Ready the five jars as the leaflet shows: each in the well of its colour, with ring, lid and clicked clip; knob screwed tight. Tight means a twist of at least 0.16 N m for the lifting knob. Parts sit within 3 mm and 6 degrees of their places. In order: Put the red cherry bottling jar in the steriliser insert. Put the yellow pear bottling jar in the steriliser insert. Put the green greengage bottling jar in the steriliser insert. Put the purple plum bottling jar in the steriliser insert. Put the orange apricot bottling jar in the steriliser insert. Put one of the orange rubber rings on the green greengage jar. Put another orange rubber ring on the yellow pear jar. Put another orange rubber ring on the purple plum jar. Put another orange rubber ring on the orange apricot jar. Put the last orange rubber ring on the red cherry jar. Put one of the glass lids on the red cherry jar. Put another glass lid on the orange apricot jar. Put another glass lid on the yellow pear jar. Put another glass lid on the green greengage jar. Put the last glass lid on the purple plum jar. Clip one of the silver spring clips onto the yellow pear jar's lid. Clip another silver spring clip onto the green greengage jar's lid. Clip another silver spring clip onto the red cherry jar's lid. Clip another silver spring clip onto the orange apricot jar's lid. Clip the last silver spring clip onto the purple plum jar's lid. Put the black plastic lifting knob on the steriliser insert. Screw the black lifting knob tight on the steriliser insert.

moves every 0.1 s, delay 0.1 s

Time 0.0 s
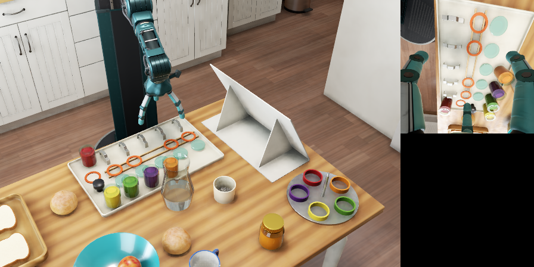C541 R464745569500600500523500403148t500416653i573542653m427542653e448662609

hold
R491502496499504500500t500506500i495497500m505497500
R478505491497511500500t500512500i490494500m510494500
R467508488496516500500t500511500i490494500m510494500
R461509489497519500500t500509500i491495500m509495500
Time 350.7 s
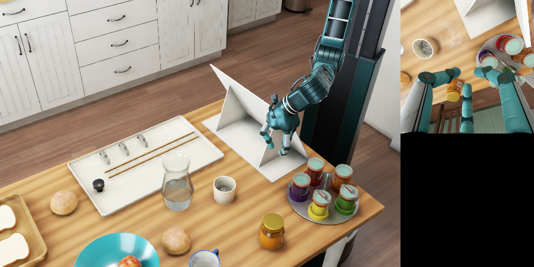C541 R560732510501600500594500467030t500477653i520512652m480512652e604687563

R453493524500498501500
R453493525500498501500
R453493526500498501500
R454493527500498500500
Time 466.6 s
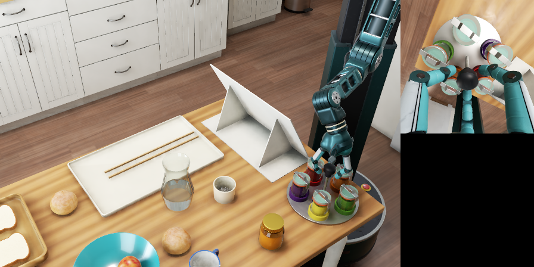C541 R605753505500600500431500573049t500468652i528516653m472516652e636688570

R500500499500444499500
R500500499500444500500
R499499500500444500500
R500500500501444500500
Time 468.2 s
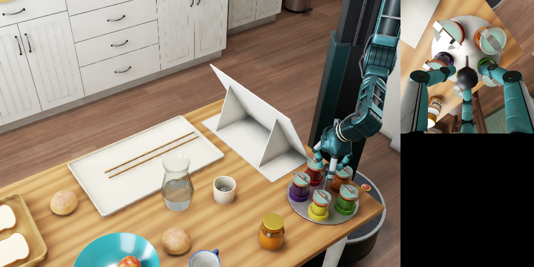C541 R605753505501600500579499439049t500468652i528516653m472516652e641681552

R500500501499444500500
R501500500499444500500
R501500500499444500500
R500500500499444500500
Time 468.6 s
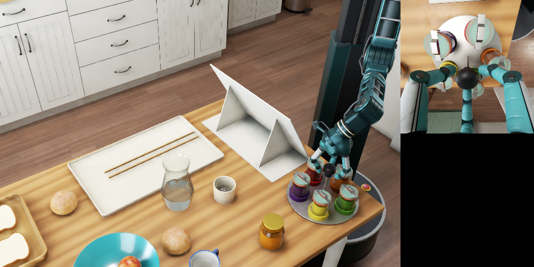C541 R605753505501600501599499517049t500468652i528516653m472516652e646689567

R500500500499450500500
R499500500498459500500
R499500500499475500500
R499500500499490500500
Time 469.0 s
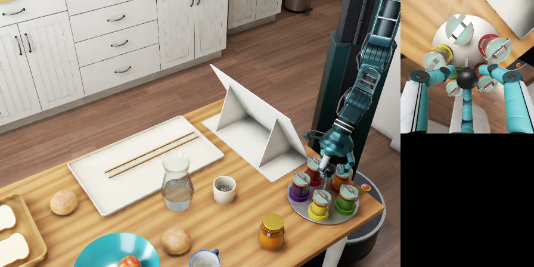C541 R605753505500600501570499571049t500468652i528516653m472516652e647692576

hold
R501501500
hold
hold
hold
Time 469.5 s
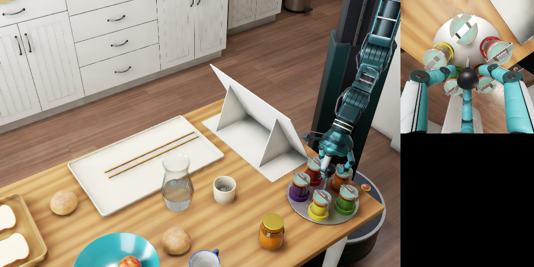C541 R605753505500600500564500577049t500468652i528516653m472516652e647693577

R501500501
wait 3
Rt500504500i496498500m503498500
Rt500510500i491495500m508495500
Rt500502500i496498499m503498500
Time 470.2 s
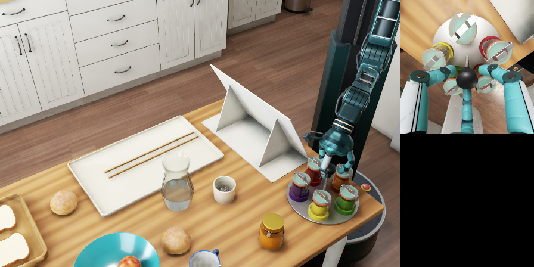C541 R605753505500600500564500577048t500468652i528516653m472516652e647693577

Rt500511496i485491494m514492495
Rt500520490i474485485m525486486
R500500500t500527486i468481478m531482479
R500500500500505500500t500519491i475486486m523487487
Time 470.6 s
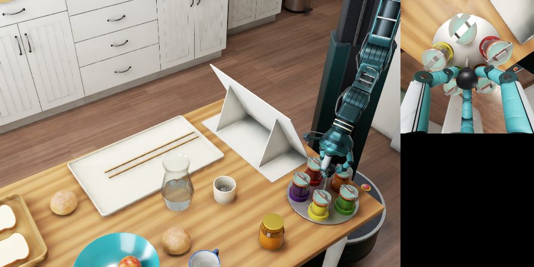C541 R605753505500600500564500577034t500474651i522513652m478513651e647693577

R500499500500519500500t500518492i476486487m522487488
R500499500501534500500
R501500500501546500500
R501500500500553500500t500521490i473484484m525485485
